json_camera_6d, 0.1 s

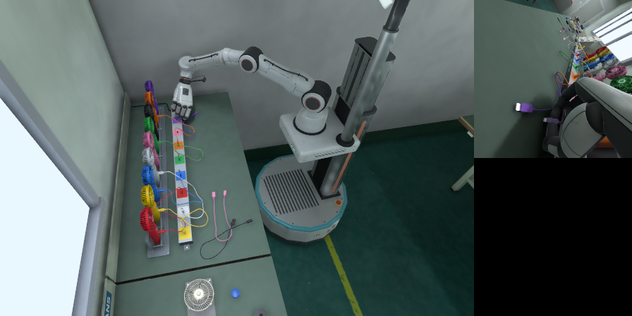R -321 -242 1671, -35 68 65, 19 73 -66, 0, tips 25 52 153, 27 80 156, 9 62 96, -14 58 85, -30 57 77. Base. Camera 1137, -1 -64 -77
{"arm": {"position": [-0.321, -0.242, 1.671], "rotation": [0.919, 0.107, 0.379, 0.188, 0.727, -0.661], "gripper": 0.000, "thumb": [0.025, 0.052, 0.153], "index": [0.027, 0.080, 0.156], "middle": [0.009, 0.062, 0.096], "ring": [-0.014, 0.058, 0.085], "little": [-0.030, 0.057, 0.077]}, "base": [0.000, 0.000, 0.000]}

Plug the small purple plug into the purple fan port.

{"arm": {"position": [-0.321, -0.241, 1.671], "rotation": [0.919, 0.104, 0.379, 0.190, 0.727, -0.660], "gripper": 0.000, "thumb": [0.026, 0.065, 0.148], "index": [0.028, 0.068, 0.149], "middle": [0.009, 0.062, 0.092], "ring": [-0.014, 0.059, 0.082], "little": [-0.030, 0.058, 0.075]}, "base": [0.000, 0.000, 0.000]}
